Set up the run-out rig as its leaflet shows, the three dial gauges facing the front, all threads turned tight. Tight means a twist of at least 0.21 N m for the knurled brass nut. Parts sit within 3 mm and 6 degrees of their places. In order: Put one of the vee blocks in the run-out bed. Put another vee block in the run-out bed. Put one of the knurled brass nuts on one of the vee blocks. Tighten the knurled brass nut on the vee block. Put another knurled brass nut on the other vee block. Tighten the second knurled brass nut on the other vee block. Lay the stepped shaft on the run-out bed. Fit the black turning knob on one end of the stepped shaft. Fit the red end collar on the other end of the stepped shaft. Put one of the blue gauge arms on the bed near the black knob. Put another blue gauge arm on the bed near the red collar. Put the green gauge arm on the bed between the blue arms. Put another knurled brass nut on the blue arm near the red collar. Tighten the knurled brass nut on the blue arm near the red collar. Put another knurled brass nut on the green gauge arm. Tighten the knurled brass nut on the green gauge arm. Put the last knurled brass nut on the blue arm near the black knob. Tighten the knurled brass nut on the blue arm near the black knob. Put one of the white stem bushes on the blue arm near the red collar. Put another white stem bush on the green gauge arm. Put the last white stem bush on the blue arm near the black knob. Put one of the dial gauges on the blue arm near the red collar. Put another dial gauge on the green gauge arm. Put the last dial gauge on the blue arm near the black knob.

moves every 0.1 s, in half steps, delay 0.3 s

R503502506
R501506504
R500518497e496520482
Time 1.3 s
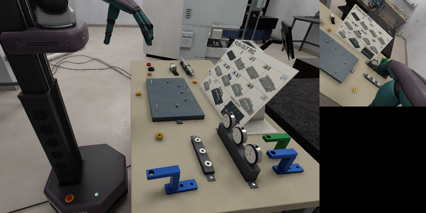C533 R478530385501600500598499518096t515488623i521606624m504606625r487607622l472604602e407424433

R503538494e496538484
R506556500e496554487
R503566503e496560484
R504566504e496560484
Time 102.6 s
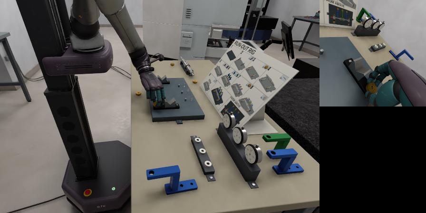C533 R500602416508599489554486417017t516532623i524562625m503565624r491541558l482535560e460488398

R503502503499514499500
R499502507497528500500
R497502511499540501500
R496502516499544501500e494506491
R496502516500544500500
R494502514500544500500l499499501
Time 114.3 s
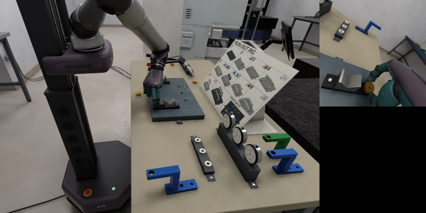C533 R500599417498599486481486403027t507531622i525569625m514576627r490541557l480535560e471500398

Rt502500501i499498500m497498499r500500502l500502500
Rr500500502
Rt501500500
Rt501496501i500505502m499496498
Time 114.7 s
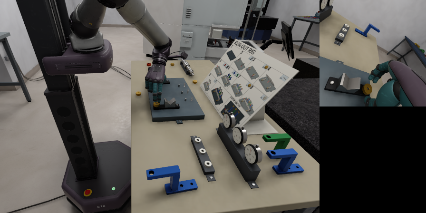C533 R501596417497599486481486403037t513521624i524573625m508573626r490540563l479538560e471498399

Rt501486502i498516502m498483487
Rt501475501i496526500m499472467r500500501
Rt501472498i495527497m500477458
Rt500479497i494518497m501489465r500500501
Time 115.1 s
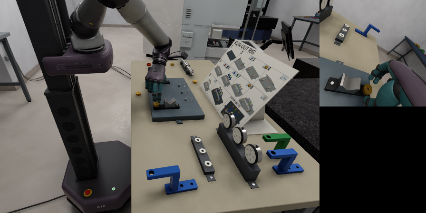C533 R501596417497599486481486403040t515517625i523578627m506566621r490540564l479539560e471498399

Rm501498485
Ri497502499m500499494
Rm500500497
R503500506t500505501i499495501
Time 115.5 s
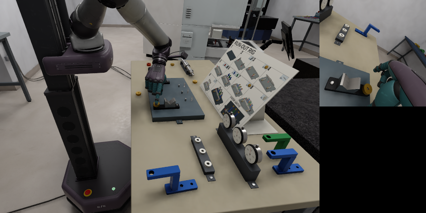C533 R501596418497599486481486403069t515490624i517605624m506543579r491540565l479539560e471498399

R500480514t500516501i499488501e445470481
R493460530500496500500i500488501e439460484
R481464561501490499500t500512500i500492499e455462491
R467482592503484500500t500512500i500492499e480472503
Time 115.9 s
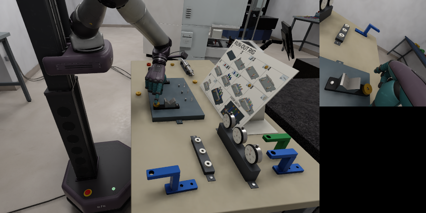C533 R501595418497599486481486403061t515494624i515598626m506543575r491540566l479539560e471497400

R460502616506482500500t500514500i500490500e507464530
R457508621504480501500t500513500i500488500
R456508623506480500500t500510500i500488500
R456510623507480501500t500502500i500496500
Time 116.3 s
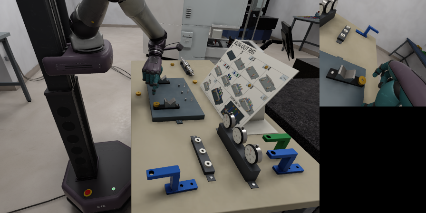C533 R497590428499599487487487402041t515509624i515587625m506543575r491540566l479539560e472494402

R457510621507480501500t501517497i502482497m500500497r500500498l500501498e532480558
R461508623507480501500t500502500i500496500m500501500r500500501l500501500e535482569
R468508624504480501500t501514497i501483497m500500499r500500499l500500499
R480508627507480501500t500494501i499505501m500500502r500500501l500500501
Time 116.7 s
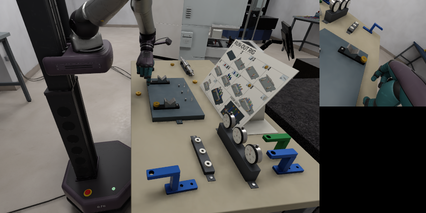C533 R489591448500599490499490401025t515520624i515575625m506543574r491540565l479539560e485494415

R495508629506480503500i499505501m500500501e534512565
R508508630506478503500e527508567
R516508630506478503500e512486578
R518510632507478501500e505478579
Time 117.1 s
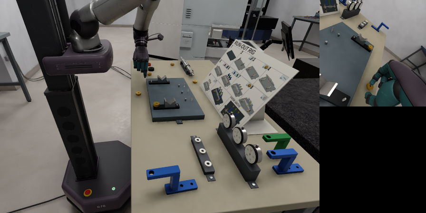C533 R483592469501600493511492401012t516528623i516565624m506543574r491540565l478539559e497495435

R518508632507480501500e501486575
R516510630507480501500e504500564
R518514629506480503500e504510561
R516522619506480500500e504514555
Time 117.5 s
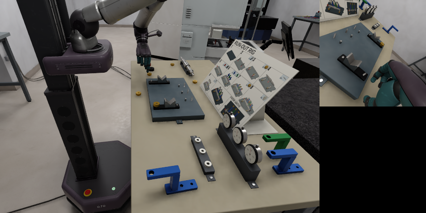C533 R485593494501600496525496403020t515522624i515571626m506543574r491540566l478539560e504498459

R511542591504484501500
R507556555503488500500
R503548525
hold
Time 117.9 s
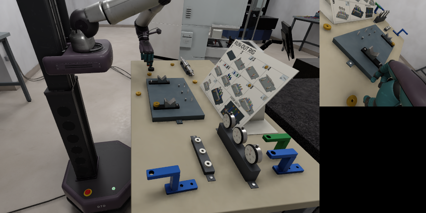C533 R487595512500600498535498406020t515522624i515571626m506543574r491540566l478539560e506502472

hold
hold
R506506500501500501500
hold
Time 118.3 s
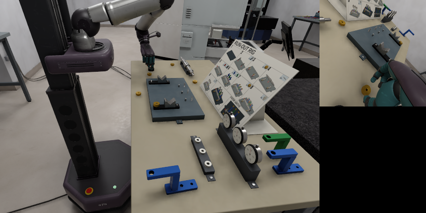C533 R488601520501600499538499408020t515522624i515571626m506543574r491540566l478539560e508508481

hold
R499520493
R496540482
R494554477
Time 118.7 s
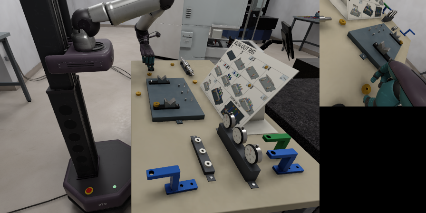C533 R488601520500600500539500408020t515522624i515571626m506543574r491540566l478539560e507507481

R497552489
R500538500
hold
hold
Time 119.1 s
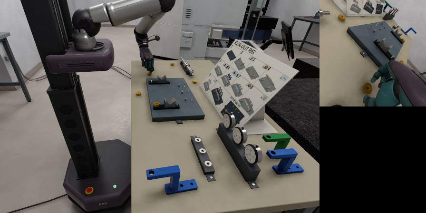C533 R487608517500600500539500408020t515522624i515571626m506543574r491540566l478539560e508511481

R503504503
hold
Rt500505500i500494500
R504504504
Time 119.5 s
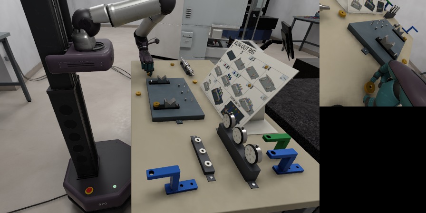C533 R486611516500600500539500408020t515522624i515571626m506543574r491540566l478539560e508512482

R506504506t500505500i500494500
Rt499504500i500493500
Rt500501500i500498499
Rt500505499i501492498m500500499l500500499
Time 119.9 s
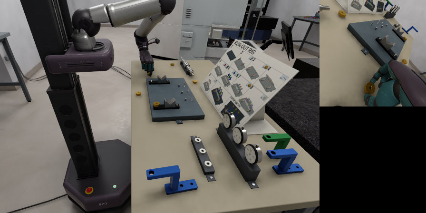C533 R487611517500600500539500408014t515526624i515567626m506543574r491540566l478539560e509512482

Rt501512497i502487496m500500497r500500497l501500497
Rt502518495i503482495
Ri503484495m500500497
Rt502518495i503483495m500500497r500500497l501500498
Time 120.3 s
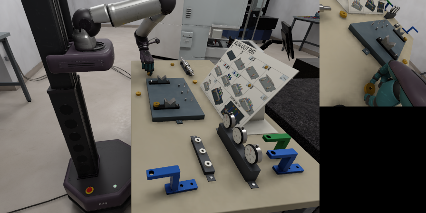C533 R487611517500600500539500408013t515527624i515565626m506544574r491540565l478539559e509512482

Ri502483494m500500497l500500498
Rm500500497r499500497l500500498
Rm500500497r499500497l500500498
hold
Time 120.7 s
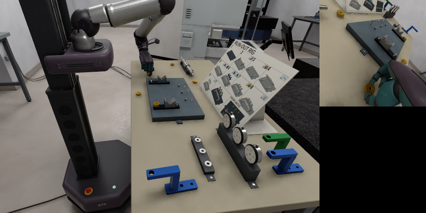C533 R487611515500600500539500408011t515528624i516564626m506544570r491540562l479539556e508512480

Rm500500497r500501498l501499500
R501502501
Rm500500499
hold
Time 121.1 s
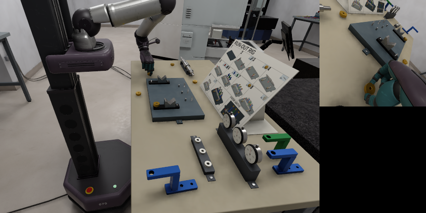C533 R487611517500600500539500408012t515527624i515564625m506544567r490540559l479539554e509512482

hold
hold
hold
hold
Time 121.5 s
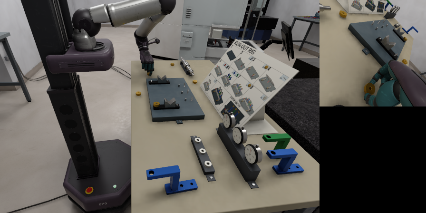C533 R487611516500600500539500408012t515527624i515564625m506544565r490541558l479539554e508512481

hold
hold
hold
hold
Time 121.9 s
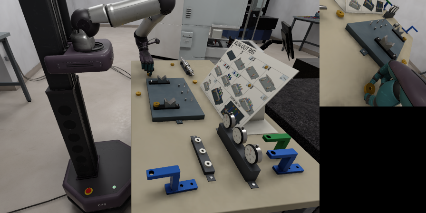C533 R487610515500600500538500408012t515527624i515564625m506544565r490541558l479539554e509512481

hold
hold
R501482501
R503456497500498500500e492454458
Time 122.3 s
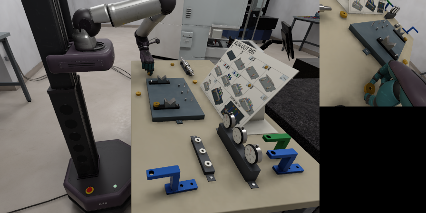C533 R487611517500600500539500408012t515527624i515564625m506544565r490541558l479539554e509512482

R506424480500494500500e485426431
R509410460500490500500e475410407
R512422429500488500500e468404380
R513448402500486500500e460414360
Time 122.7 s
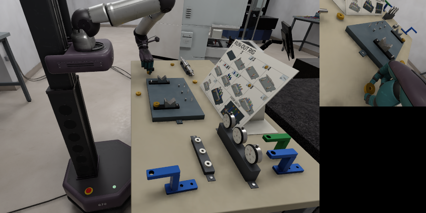C533 R487604514500600500540500408012t515527624i515564625m506544565r490541558l479539554e507508477

R515474384499486501500e453426347
R518488376499488501500e441432341
R515494370499488501500e427438338
R513500377499488499500
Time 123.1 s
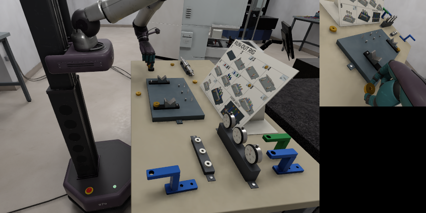C533 R489593503500600500546500411012t515527624i515564625m506544565r490541558l479539554e505498466

R512518404499490499500
R509532435
R506532469500496500500
R503518486
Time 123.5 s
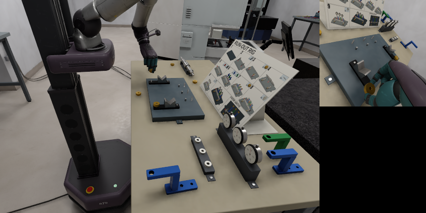C533 R492592483500600500552500415012t515527624i515564625m506544565r490541558l479539554e498490445

hold
hold
hold
R508508517
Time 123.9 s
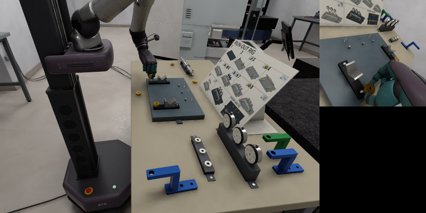C533 R491596473500600500554500416012t515527624i515564625m506544565r490541558l479539554e494490435

R508510525500500497500
R507510524501500496500
hold
hold
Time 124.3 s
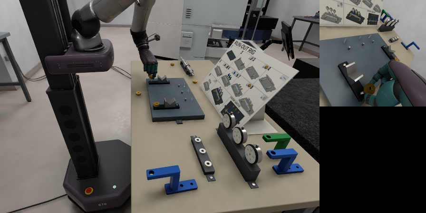C533 R492597475501600500554500416012t515527624i515564625m506544565r490541558l479539554e496491438

hold
hold
R500478503e461466457
R501460516
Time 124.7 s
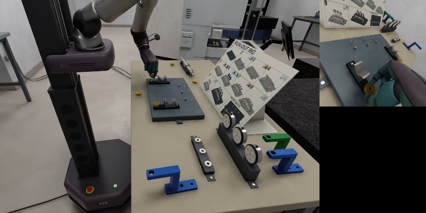C533 R493597479502600501555499416012t515527624i515564625m506544565r490541558l479539554e498492441

R496468544
R495500578501500501500
R495530603
R495540612503500500500e543540575
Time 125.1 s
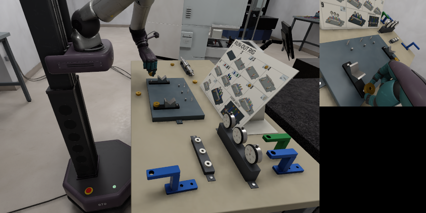C533 R491592477503600501554499416012t515527624i515564625m506544565r490541558l479539554e494488438

R491542607e538542575
R490544600e529542572
R493548581503500500500e520538554
R495550555
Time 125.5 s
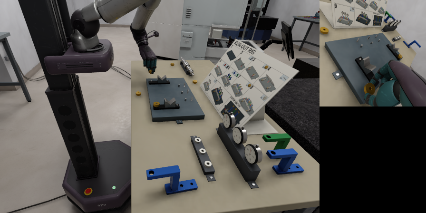C533 R490597494502600502554500416012t515527624i515564625m506544565r490541558l479539554e504497455

R500538528
hold
R501508501
hold
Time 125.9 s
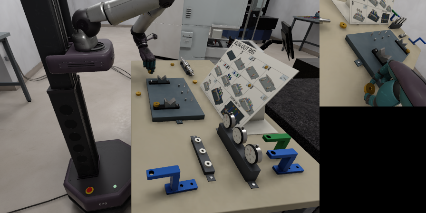C533 R489604507502600503554501416012t515527624i515564625m506544565r490541558l479539554e508504468

hold
hold
R506508509
R507512513
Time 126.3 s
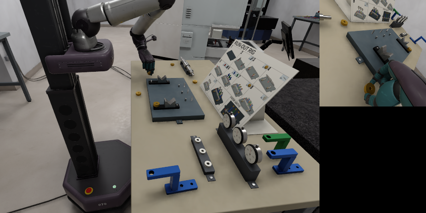C533 R488605506502600503554501416012t515527624i515564625m506544565r490541558l479539554e507506469

R508514514
R506514514497500500500
R507516513
R506516509
